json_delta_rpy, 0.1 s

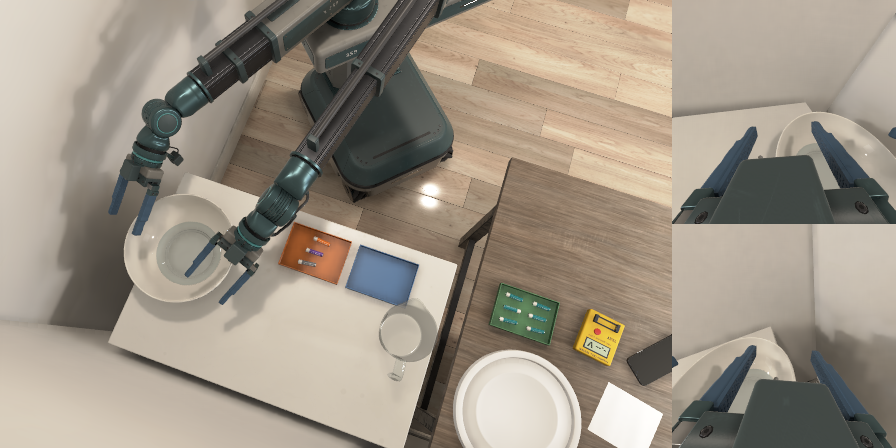R 331 -845 148, 52 -71 -47, -86 -42 -30, 80. L 540 -738 148, 25 -84 -48, -86 -42 29, 80. Camera 785 -556 1203, -23 11 -97, 43 90 0

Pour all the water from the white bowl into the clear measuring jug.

{"right": {"position": {"x": 0.1, "y": 0.5, "z": -10.9}}, "left": {"position": {"x": -0.3, "y": -0.2, "z": -8.9}}}
